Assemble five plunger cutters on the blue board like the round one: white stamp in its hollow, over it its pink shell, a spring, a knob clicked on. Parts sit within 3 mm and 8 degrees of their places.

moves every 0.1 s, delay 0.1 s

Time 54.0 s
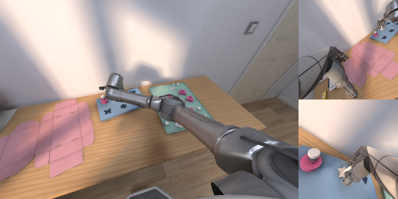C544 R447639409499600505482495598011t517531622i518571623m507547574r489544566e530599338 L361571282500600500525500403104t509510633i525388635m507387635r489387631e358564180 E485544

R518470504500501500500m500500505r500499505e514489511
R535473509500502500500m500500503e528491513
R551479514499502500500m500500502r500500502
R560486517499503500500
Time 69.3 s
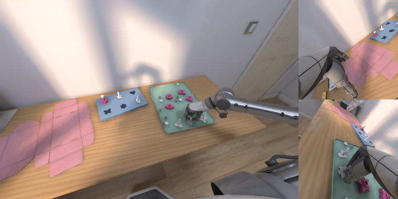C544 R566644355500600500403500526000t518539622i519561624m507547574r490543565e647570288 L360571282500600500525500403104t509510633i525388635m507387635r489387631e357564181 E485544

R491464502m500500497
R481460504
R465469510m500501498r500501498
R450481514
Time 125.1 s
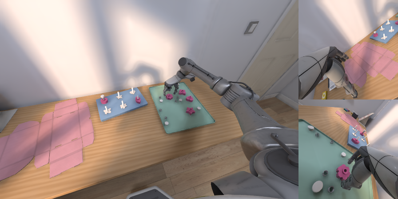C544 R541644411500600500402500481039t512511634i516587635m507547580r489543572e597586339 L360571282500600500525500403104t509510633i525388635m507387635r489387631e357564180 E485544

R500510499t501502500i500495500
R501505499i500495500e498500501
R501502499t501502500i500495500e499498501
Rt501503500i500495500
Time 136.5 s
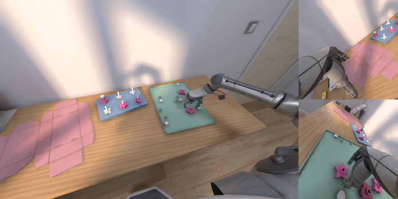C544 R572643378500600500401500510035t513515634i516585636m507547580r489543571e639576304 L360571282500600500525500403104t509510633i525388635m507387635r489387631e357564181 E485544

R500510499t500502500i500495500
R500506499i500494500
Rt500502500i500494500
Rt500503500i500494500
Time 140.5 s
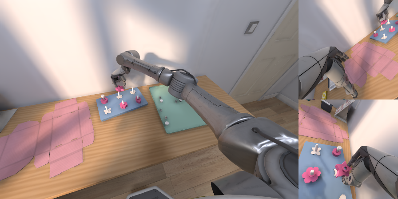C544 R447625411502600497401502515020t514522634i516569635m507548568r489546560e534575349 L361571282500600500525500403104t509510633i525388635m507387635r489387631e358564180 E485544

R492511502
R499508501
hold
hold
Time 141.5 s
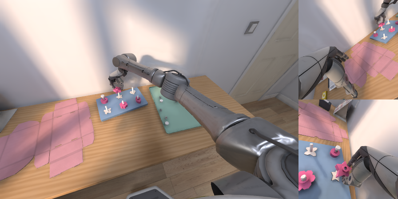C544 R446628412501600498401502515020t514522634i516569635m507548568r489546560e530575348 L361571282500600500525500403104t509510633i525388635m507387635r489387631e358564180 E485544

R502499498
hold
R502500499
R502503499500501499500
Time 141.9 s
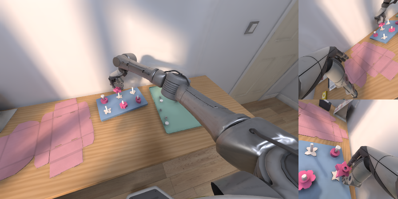C544 R446628412501600498401502515020t514522634i516569635m507548568r489546560e531576348 L361571282500600500525500403104t509510633i525388635m507387635r489387631e358564180 E485544

R502506499500501498500
R501510499
R501512499
R501513499
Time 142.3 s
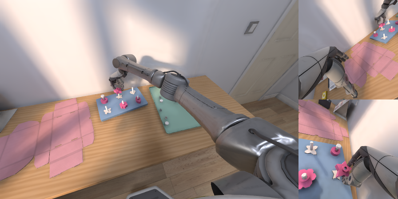C544 R446632412503600498401503516020t514522634i516569635m507548568r489546560e529577347 L361571282500600500525500403104t509510633i525388635m507387635r489387631e358564180 E485544

R502512499
R502513499
R501514498
R501514498
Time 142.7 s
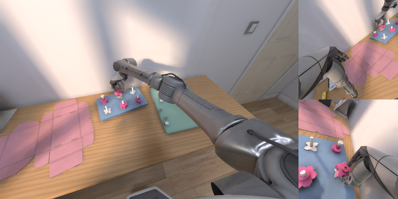C544 R446638412503600498401503516020t514522634i516569635m507548568r489546560e527579345 L361571282500600500525500403104t509510633i525388635m507387635r489387631e357564180 E485544

R501511498
R502507499
R502504498
R502502498
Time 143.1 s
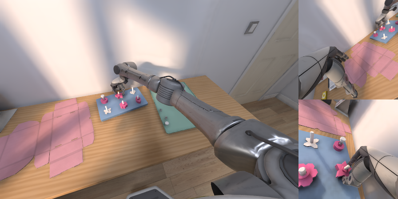C544 R446642412503600498401503516020t514522634i516569635m507548568r489546560e525580344 L361571282500600500525500403104t509510633i525388635m507387635r489387631e358564180 E485544

hold
hold
hold
hold
R501500499t501506499i501495499
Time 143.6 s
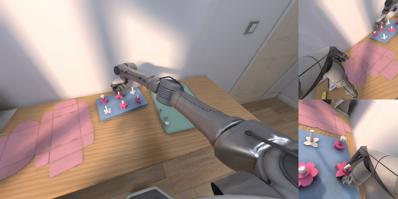C544 R446643412503600498401503516020t514522634i516569635m507548568r489546560e525581344 L361571282500600500525500403104t509510633i525388635m507387635r489387631e358564180 E485544

Rt500501500i500499500
R501499498t500499500i500501500
Ri500501500
R502498498t500499500i500501500
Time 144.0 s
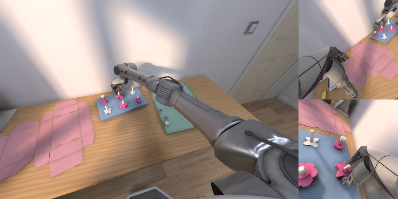C544 R446643412503600498401503516023t514520634i516571635m507548568r489546560e524580344 L361571282500600500525500403104t509510633i525388635m507387635r489387631e358564181 E485544

R502497498t500499500i500501500
R502496498t499495500i500505500m500500501r500500501
R502493498t499493500i500512500m500499506r500498505
R502483499t499491500i500515500r500499506
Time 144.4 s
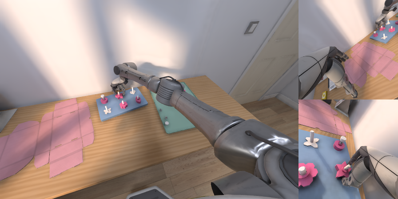C544 R446642412503600498401503516030t513516634i516577635m507548570r489545562e526580345 L361571282500600500525500403104t509510633i525388635m507387635r489387631e358564180 E485544

R503471499t499491500i500514500m499500507r500499506
R510461499500499500500t499494500i500509500m499500506r500499506e520484509
R521458497500497501500t500498500m500500505
R542468497500495501500t500501500r500499503
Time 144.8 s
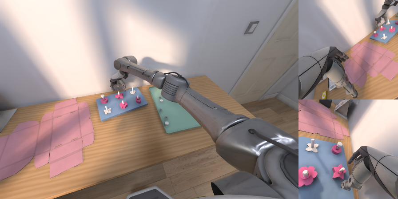C544 R450628412503600499401503514045t512507634i516591635m507547578r489544570e535576349 L361571282500600500525500403104t509510633i525388635m507387635r489387631e358564180 E485544

R560483496499493501500t500502500m500500502
R570494497499492501500t500502500
R571498496499492501500t500502500
R571500496499492500500
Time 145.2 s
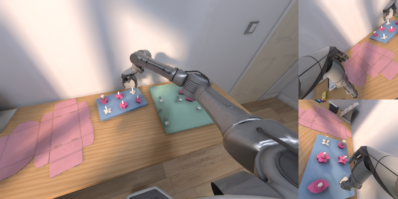C544 R475624410502600500400502504043t512510634i516591635m507547580r489543571e561579350 L361571282500600500525500403104t509510633i525388635m507387635r489387631e357564180 E485544

R571500496499492500500e552500494
R571500496499492500500
R572499496499492500500
R572500496499492500500
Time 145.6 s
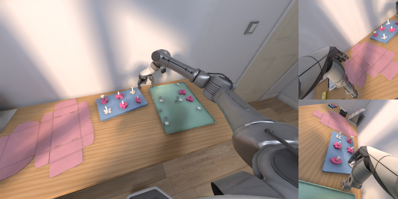C544 R508624408502600500400502491043t512510634i516591635m507547580r489543571e583580346 L360571282500600500525500403104t509510633i525388635m507387635r489387631e357564180 E485544

R571500497499492501500
R571500496499492501500
R571500496499492500500
R571500496499492500500e530490488
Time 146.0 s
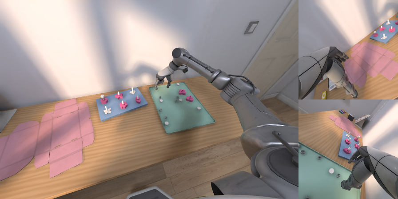C544 R533624407501600500402501482042t512510634i516591635m507547580r489543571e599579340 L360571282500600500525500403104t509510633i525388635m507387635r489387631e357564180 E485544

R571500496499492500500
R571501496500492500500
R569502497500492500500
R564508497499493500500
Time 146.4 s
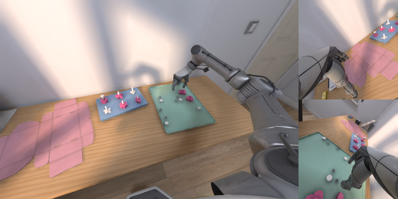C544 R561624406500600501404500471042t512510634i516591635m507547580r489543571e610575335 L360571282500600500525500403104t509510633i525388635m507387635r489387631e357564181 E485544

R554516497499493500500
R537526497500494500500
R520530498500496500500
R508526499500497499500
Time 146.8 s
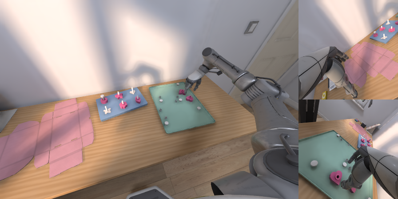C544 R577633405499600500407499463042t512510634i516591635m507547580r489543571e611577333 L360571282500600500525500403104t509510633i525388635m507387635r489387631e357564181 E485544

R503518499
R501509498
hold
hold
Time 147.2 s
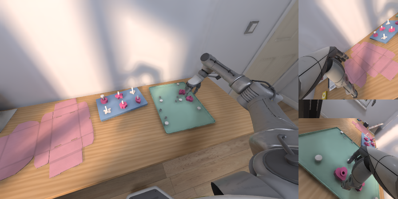C544 R578638405500600500408500462042t512510634i516591635m507547580r489543571e610579333 L360571282500600500525500403104t509510633i525388635m507387635r489387631e357564181 E485544

hold
R500500500
hold
R500499499
hold
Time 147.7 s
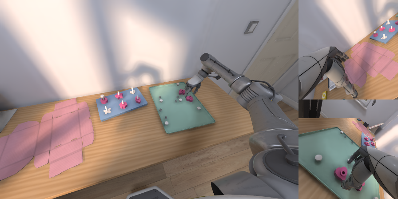C544 R578638405500600500408500462042t512510634i516591635m507547580r489543571e610579333 L360571282500600500525500403104t509510633i525388635m507387635r489387631e357564180 E485544

hold
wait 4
R499499499
hold
hold
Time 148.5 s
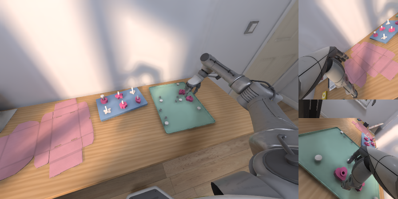C544 R578638405500600500408500462042t512510634i516591635m507547580r489543571e610579333 L360571282500600500525500403104t509510633i525388635m507387635r489387631e357564181 E485544

hold
R500507499500501500500t500501500i500497500e497500502
R500515499t501503500i500495500
R500518499500501500500i500495500
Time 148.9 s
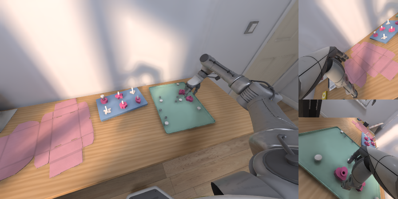C544 R577642405500600500407500462040t512511634i516589635m507547580r489543571e609580334 L360571282500600500525500403104t509510633i525388635m507387635r489387631e357564181 E485544

R500515498i500495500
R500510499t501502500i500495500
R500505499t501502500i500495500
Rt501503500i500495500
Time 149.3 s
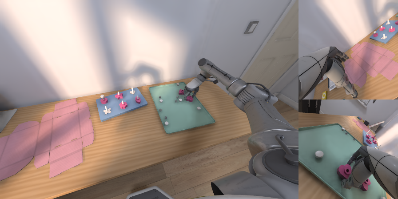C544 R577647405500600500407500463034t513514634i516582635m507547580r489543571e608583334 L360571282500600500525500403104t509510633i525388635m507387635r489387631e357564180 E485544

Ri500495500
Rt501503500i500495500
Rt501503500i500495500
Rt500502500i500497499
Rt500506500i500494499m500500498r500500499
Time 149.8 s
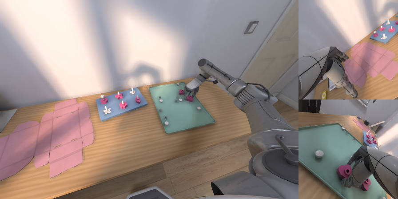C544 R577647405500600500407500463030t513516634i516578636m507547580r489543571e608583334 L360571282500600500525500403104t509510633i525388635m507387635r489387631e357564180 E485544

Rt501511499i501490498m500500496r500500497
Rt500512499i501490498
R500498499t501513498i501488497m500500497r500500497
R500488499t501513498m500500497r500500497
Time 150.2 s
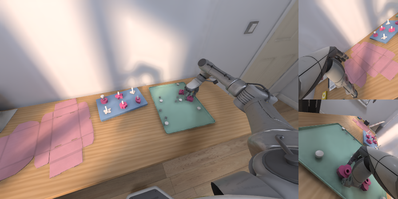C544 R577647405500600500407500463029t513517634i516577635m507547577r489543568e608583333 L360571282500600500525500403104t509510633i525388635m507387635r489387631e357564180 E485544

R498476499500502500500t500513498i501488498m500500497r500500497
R493467500500510500500t500512498m500500497r500500497
R486464501500518500500t501512499m500500497r500501497
R474465503500525501500t500512499m500500497r500501497
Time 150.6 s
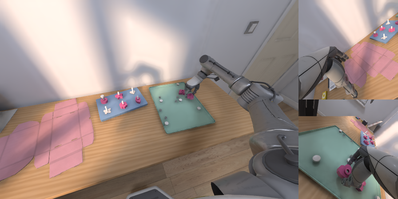C544 R575637405501600500404501472028t513517634i516577635m507547573r489543564e614578331 L360571282500600500525500403104t509510633i525388635m507387635r489387631e357564180 E485544

R463469505500529501500t500512499m500500497e514491492
R454475507500530501500t500513498m500500497r500501498e508492496
R449481508500531501500t500513498m500501498
R447487508501531501500t500513498m500501498r500502499
